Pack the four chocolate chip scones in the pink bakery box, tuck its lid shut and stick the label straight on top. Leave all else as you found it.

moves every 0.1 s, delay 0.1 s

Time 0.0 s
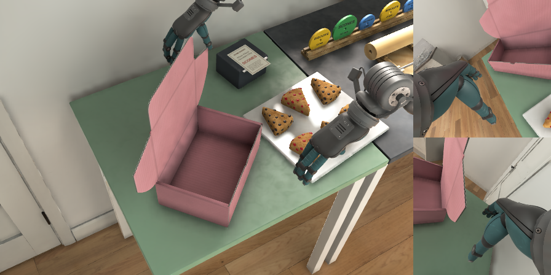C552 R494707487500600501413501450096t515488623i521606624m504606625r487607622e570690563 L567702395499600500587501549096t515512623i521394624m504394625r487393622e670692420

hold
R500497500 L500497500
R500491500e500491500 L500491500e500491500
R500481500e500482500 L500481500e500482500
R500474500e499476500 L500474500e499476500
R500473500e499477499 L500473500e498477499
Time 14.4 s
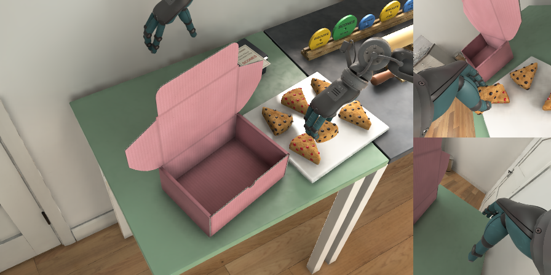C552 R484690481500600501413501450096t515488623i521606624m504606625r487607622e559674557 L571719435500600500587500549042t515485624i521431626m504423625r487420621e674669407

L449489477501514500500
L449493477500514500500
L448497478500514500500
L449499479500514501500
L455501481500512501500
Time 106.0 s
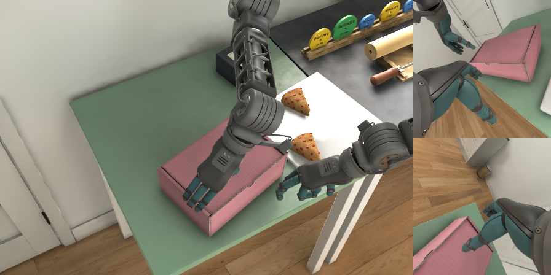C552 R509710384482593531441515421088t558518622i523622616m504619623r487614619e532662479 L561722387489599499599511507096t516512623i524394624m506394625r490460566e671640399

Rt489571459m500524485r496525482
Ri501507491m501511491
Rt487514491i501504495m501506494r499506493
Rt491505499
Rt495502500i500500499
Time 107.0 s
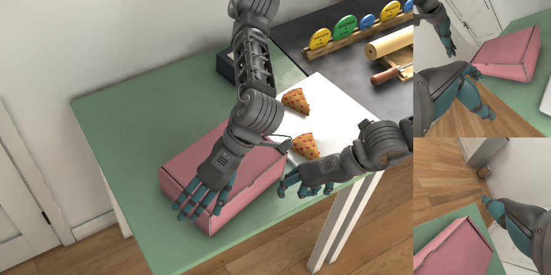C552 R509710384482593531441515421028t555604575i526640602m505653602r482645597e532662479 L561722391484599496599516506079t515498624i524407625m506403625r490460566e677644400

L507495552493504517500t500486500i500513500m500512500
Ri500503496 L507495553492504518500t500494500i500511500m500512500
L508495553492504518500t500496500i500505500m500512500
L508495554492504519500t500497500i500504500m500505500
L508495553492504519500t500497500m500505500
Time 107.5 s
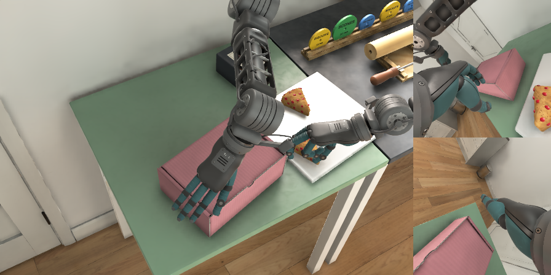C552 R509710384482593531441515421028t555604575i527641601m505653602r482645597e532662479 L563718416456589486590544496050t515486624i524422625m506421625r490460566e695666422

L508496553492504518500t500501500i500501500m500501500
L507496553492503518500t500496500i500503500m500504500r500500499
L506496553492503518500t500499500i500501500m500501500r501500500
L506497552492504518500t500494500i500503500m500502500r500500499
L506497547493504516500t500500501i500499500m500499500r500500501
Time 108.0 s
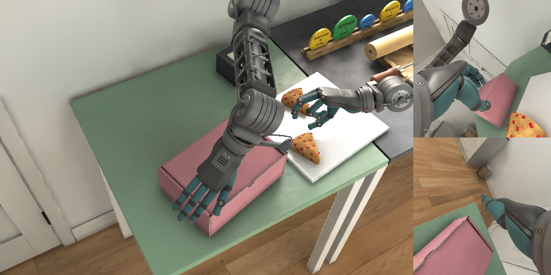C552 R509710384482593531441515421028t555604575i526641601m505653602r482645597e532662479 L566715442430568479571568484043t515483624i524425625m506424625r490460566e705679456

L505497537494502513500t500501500
L502498521497501507500t500502500m500499500
hold
hold
hold
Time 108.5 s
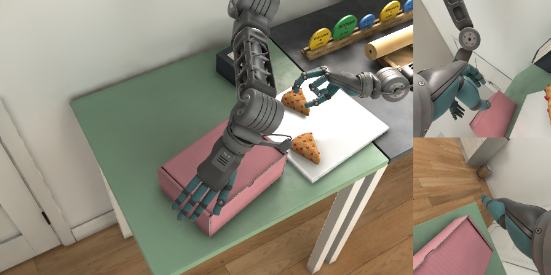C552 R509710384482593531441515421028t555604575i526641601m505653602r482645597e532662479 L567713454420556477560576477044t515483624i524424625m506423625r490460566e705680467

hold
hold
L500500500 B500500498
B499500490
B498501476
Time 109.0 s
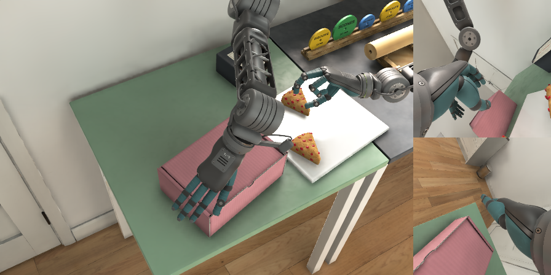C552 R509710384482593531441515421028t555604575i526641601m505653602r483645597e532662480 L567714454420556477560576477044t515483624i524424625m506423625r490460566e705680467

B497502460
B497503445
B496503434
B495503426
B494503422
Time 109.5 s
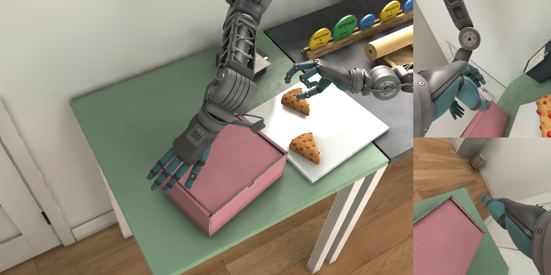C552 R492710407488593533428515432028t555604575i526641600m505653602r483645597e531662500 L561713466418556491555576467044t515483624i524424625m506423625r490460566e699680454

B494503421
B494503424
B495502431
B495501441
B496501455
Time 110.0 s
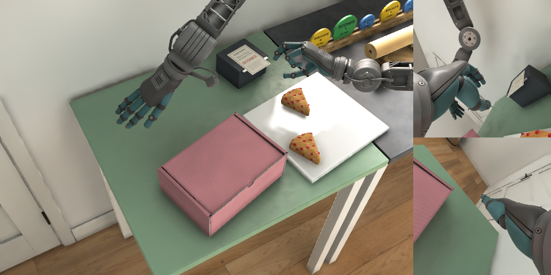C552 R474710448497593535413515452028t555604575i526641600m505653602r483645597e536662527 L556714487418556512545576454044t515483624i524424625m506423625r490460566e686680441

B497501470
B499500486
hold
hold
R500500499
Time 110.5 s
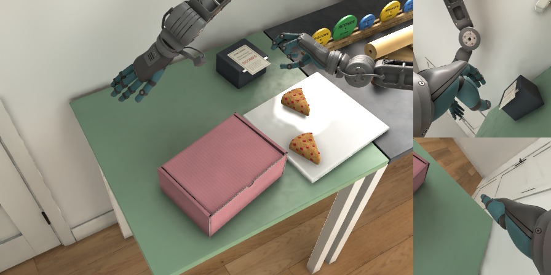C552 R471710461499593536410515459028t555604575i526641600m505653602r483645597e538662533 L556714494419556518541576451044t515483624i524424625m506423625r490460566e683680438

hold
hold
hold
hold
L495510505
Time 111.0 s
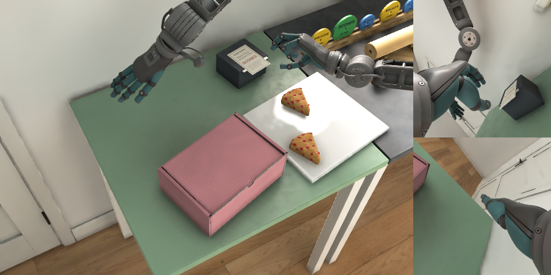C552 R471710460499593536410515459028t555604575i526641600m505653602r483645597e537662532 L556714493419556518542576451044t515483624i524424625m506423625r490460566e683680438

L489520509
L484525513
L483524512
L484521511
L485518510
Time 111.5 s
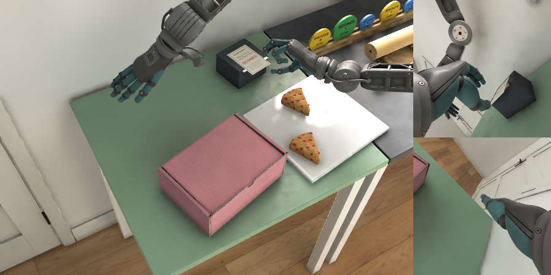C552 R471710460499593536410515459028t555604575i526641600m505653602r483645597e537662532 L549724498419556518541577451044t515483624i524424625m506423625r490460567e674682446

L486515509
L487513508
L491508505
hold
L500500500
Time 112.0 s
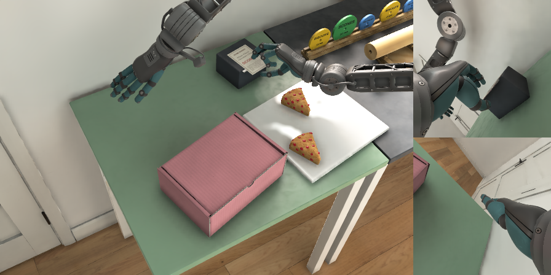C552 R471710460499593536410515459028t555604575i526641600m505653602r483645597e537662532 L543729502419556518541577451044t515483624i524424625m506423625r490460567e667683450

L501500500500500500500
hold
hold
Lt500494500i500505500m500505500
hold
Li500505500m500505500
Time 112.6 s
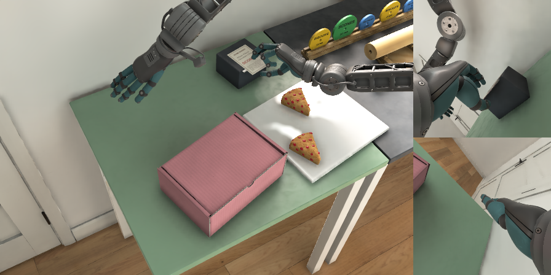C552 R471710460499593536410515459028t555604575i526641600m505653602r483645597e537662532 L544729502419556518541577451037t515479625i524428625m506427625r490460567e668683450

Lt500495500i500505500m500505500
Lt500496500i500505500m500505500
Lt500496500i500505500m500505500
Lt500495500i500505500m500505500
Ri500500499 Lt500495500i500505500m500505500
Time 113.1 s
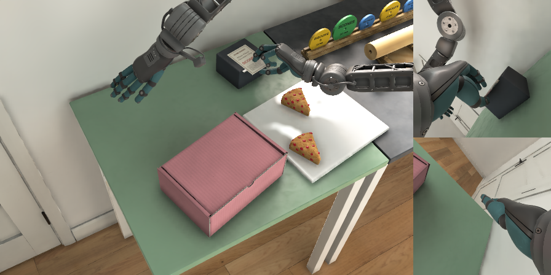C552 R471710460499593536410515459028t555604575i526641600m505653602r483645597e537662532 L544729502419556518541577451023t515473625i524435625m506434625r490460567e668683450

Lt500495500i500505500m500505500
Lt500495500i500505500m500505500
Ri500504495 Lt500495500i500506500m500505500
Lt500495500i500506500m500505500
Lt500495500i500506500m500505500
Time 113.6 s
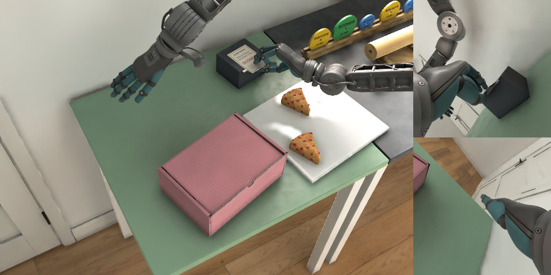C552 R471710460499593536410515459028t555604575i526640601m505653602r483645597e537662532 L544729502419556518541577451008t515465625i524443626m506442625r490460567e668683450

Lt500495500i500506500m500505500
Lt500495500i500504500m500505500
Lt500496499i499503499m500501499r500500499
Lt501491496i498506497m500502498r500500498
Lt501486494i497509496m500504497r500500497
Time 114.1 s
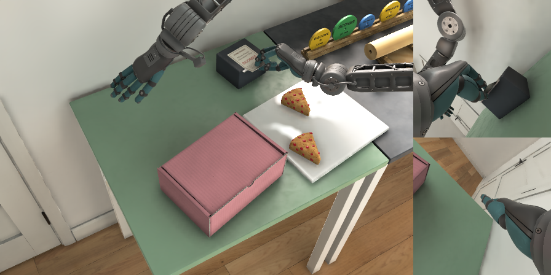C552 R471710460499593536410515459028t555604575i526640601m505653602r483645597e537662532 L544729502419556518541577451000t515461625i524445626m506447625r490460566e668683450

Lt502485494i497510496m500505497r500500497
Li497511496r500500497
Lm499505498r500500497
Lt502488496r500500497
Lr500500497
L500500499r500499497
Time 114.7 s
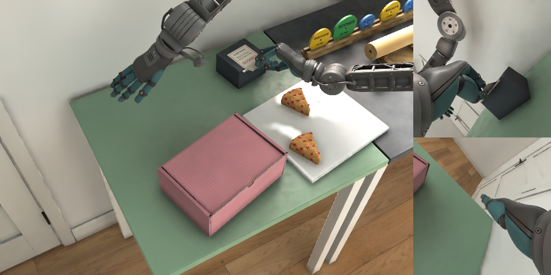C552 R471710460499593536410515459028t555604575i526640601m505653602r483645597e537662532 L544729502419555519541577451000t515460624i523446626m506449624r490459560e668683450

L500495500r500499497
L498488501
L497482503
L495479505m500505497r500499499
L493476507
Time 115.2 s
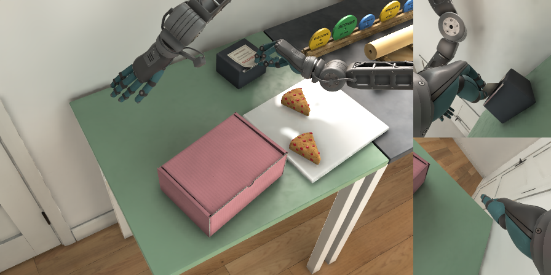C552 R471710460499593536410515459028t555604575i526641601m505653602r483645597e537662532 L543724503419556518541577451000t515459624i523448625m506448624r490458557e668683449

L492473510
L491469511t501493497i500505498m500503498r500499499
L490467510
L490468498500499501500
L490472483i499504498
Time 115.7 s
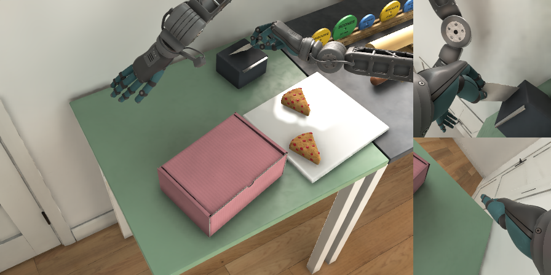C552 R471710460499593536410515459028t555604575i526641601m505653602r483645597e537662532 L538710507419556518541576451000t515460623i524449625m506448624r490457556e667683448

L490479464
L489486452
L488491446501500501500
L488492445501499501500
L489493445501499501500
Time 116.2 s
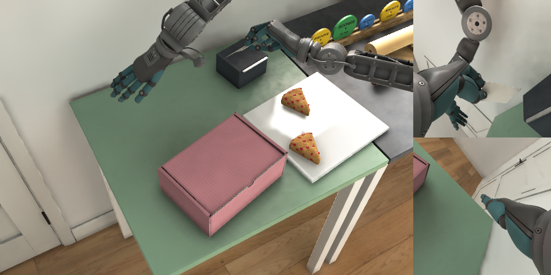C552 R471710460499593536410515459028t555604575i526641601m505653602r483645597e537662532 L534702490418555518541577451000t515460623i524448625m506448624r490457556e664681432

L489493445501499501500
L489494445501499501500
L488494445501499501500
L488495445501499501500
L488496445501499501500
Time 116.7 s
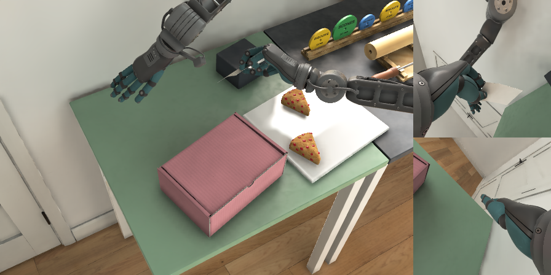C552 R471710460499593536410515459028t555604575i526641601m505653602r483645597e537662532 L528698460417553518540579453000t515460623i524448625m506448624r490457556e660672411

L489498445501499501500
L489499445501499501500
L489501445501499501500
L489502445501499501500
L489505445501499501500t501493498m500505497
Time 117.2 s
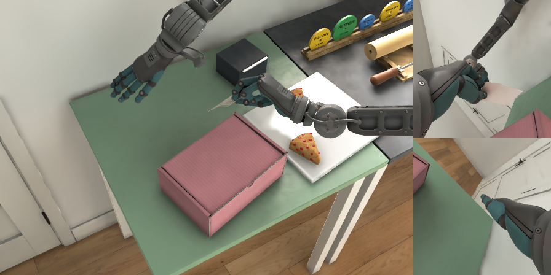C552 R471710460499593536410515459028t555604575i526641600m505653602r483645597e537662532 L522697432416551517540580455000t515460623i524448625m506448624r490457556e656665401

L489507447501498501500
L490508455501498501500
L493508464501499501500
L496506479
hold
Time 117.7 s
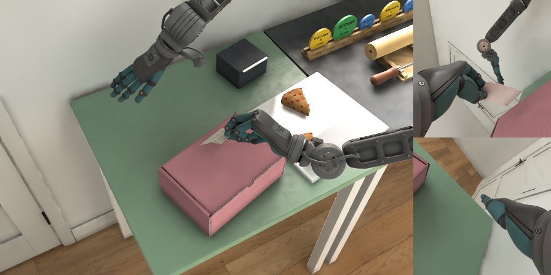C552 R471710460499593536410515459028t555604575i526641600m505653602r483645597e537662532 L518701410415550517539582458000t515460623i524448625m507448624r490457556e648661399

hold
hold
L500500499
R506502493499500500500 L499501501500500501500
R516505482497500501500 L496504506498502503500
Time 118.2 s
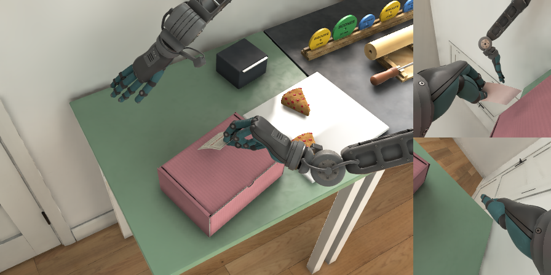C552 R471710460499593536410515459028t555604575i526641600m505653602r483645597e538662532 L518701409415550517539582457000t515460623i524448625m507448624r490457556e648661399

R527508471495499502500 L496508508497503503500
R534510465494498502500 L497512505
R537511463493498503500 L501514500
R540512463492499503500 L503515498501500501500
R542512466491499503500 L505515495502500502500
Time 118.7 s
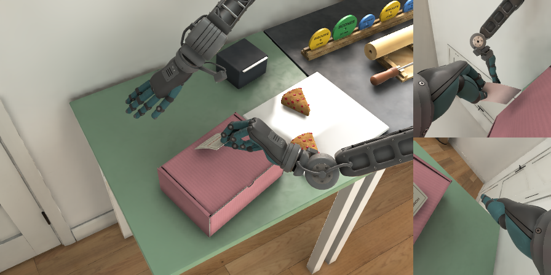C552 R486714445495596527410508456028t555604575i526641600m505653602r483645597e546667526 L517706411414547518535582454000t515460623i524448625m507448624r490457556e644663402

R544512468490498503500 L506515493503500502500
R546512473489498503500 L507515492503500502500
R549513478489498504500e523514508 L508516491503499503500
R552512487488498505500 L507516493503499503500
R553512498487497505500 L506516494503500503500
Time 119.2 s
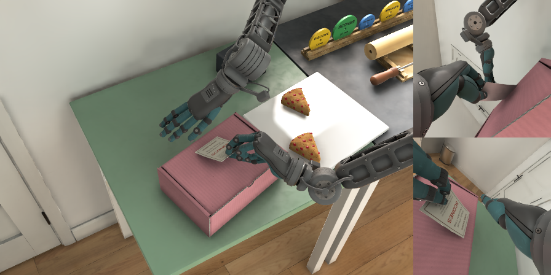C552 R508720430489599509412494454028t555604575i526641600m505653602r483645597e558673528 L520713407412542520532585459000t515460623i524448625m507448624r490457556e639665407

R550514506487497504500 L505515494502500502500
R543518508489498503500 L504515495502500502500
R532521502493499502500 L503511497502500502500
R521525494497500501500
R512525490
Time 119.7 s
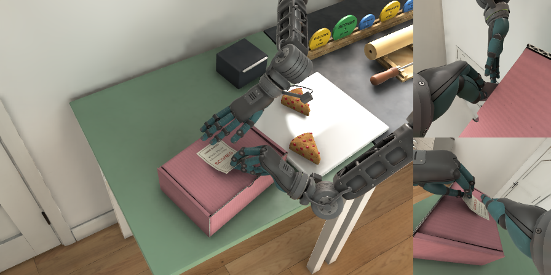C552 R529728431483598491414480453028t555604575i526641600m505653602r483645597e569680537 L522720405410538522528588462000t515460623i524448625m507448624r490457556e629664413

R506521492e502499492
R501516498
R499514500i501502497
R500513501i501502497
Rr500499501
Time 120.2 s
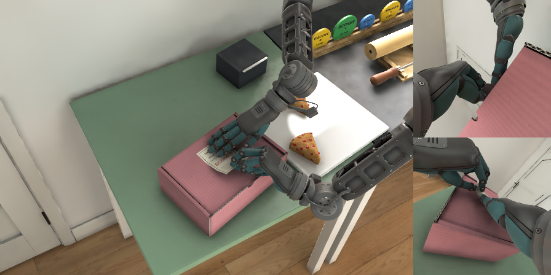C552 R531736428481598490414478454031t555604575i526644597m505655600r482645596e570679535 L522720405410538521528588462000t515460624i524448625m507448623r490457556e630664413

Ri502500499m499497503r500499502 Lt501493498i499503499m499505497
Ri501496503m499496505r500499502
R501506502i502499500
Ri502496503r500497503
Ri502499499m499495506r500497503
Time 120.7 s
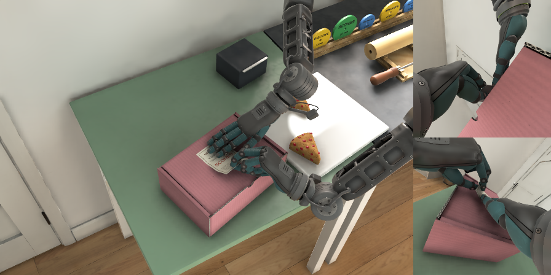C552 R531737428479597489414476454031t555604575i526644596m505656599r482647596e570679535 L522720405410538522528588462000t515460624i523448625m506448623r490457556e630664413

Ri502496503r500497504
Ri503499498m499494506r500497504
Ri503497501m499494507 Lt501495498i500502499m500504498
Ri503499498m499494507 Lt500498500i500501500m500501500
Ri502500496 Lt500501500i500499500m500499500
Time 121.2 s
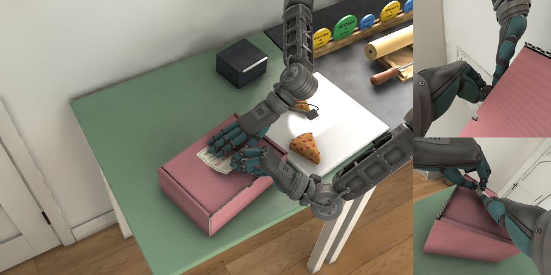C552 R531737428479597489414476454031t555604575i527644595m504655599r482646596e570679535 L522720405410538522528588462000t515460624i524448625m506448624r490457556e630664413

Ri502501497m499493508 Lt500503500i500497500m500497500
Ri501501499m499492509 Lt500505500i500494500m500495500
Ri499500503 Lt500511500i500490500m500491501r500502504
Ri498499504m500491510 Lt499511500i500491500m500492501r500503506
Ri498498504 Lt499510500m500494501r500502508
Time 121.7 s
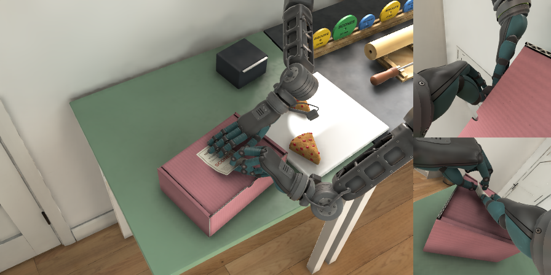C552 R531737428479597489414477454032t555604575i529645593m504656599r482646596e570679535 L522720405410538521528588462012t516467624i524441625m506441624r490458558e630664413

Ri499499502m500490510r501496505 Lt498507500
Ri499499502m500490511 Lr500500504
Ri499499502m500490511
Ri499499502m500490511r501495505 Lt498501500r500500502
Ri499499502m500489511 Lt498500500
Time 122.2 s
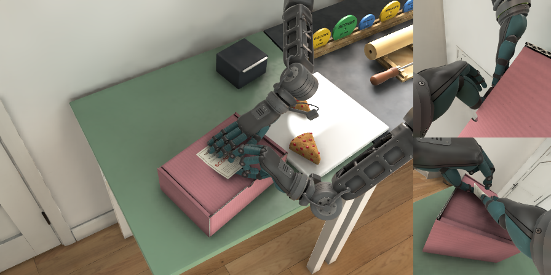C552 R531737428479597489415476454031t555604575i527644596m504655600r482646597e570679535 L522720405410538522528588462023t516475624i524437625m506437625r490460565e630664413

Rm500490510r501496504 Lt498499501
Rm500490510
Rm500489510 Lt497499501
Rm500489511 L501500499t497499500
Ri500499501 L506500494t497498500
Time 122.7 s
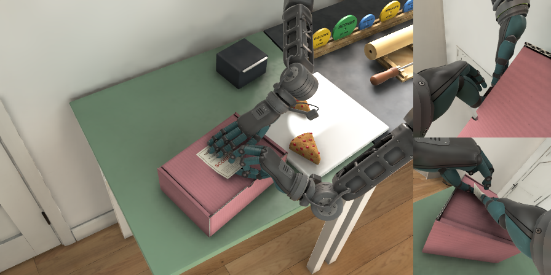C552 R531737428479597489415476454030t555604575i526644597m504654601r482645597e570679535 L522720405410538521528588462021t515473625i524437625m506437625r490459566e630664413

Rm500489511 L513499488
Rm500489511 L520498480
R501508503r500497503 L524496475t499499499
R499507506i501500500m499489511 L525492475t501499499
R496507509m499489511 L528488473
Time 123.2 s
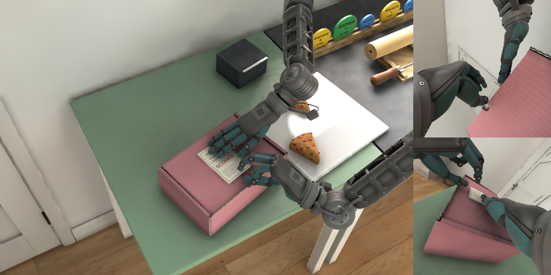C552 R531737428479597488415476454030t555604575i526643597m505654601r482644598e570679535 L529718397410538521528588462019t513471624i524437625m506437625r490459566e639664406

R495507510 L531486469t502500500
R494507510m496489511 L529486470
R498507506 L524488475
R504508499r498498502 L519491481
R510508494m494490511 L511494489
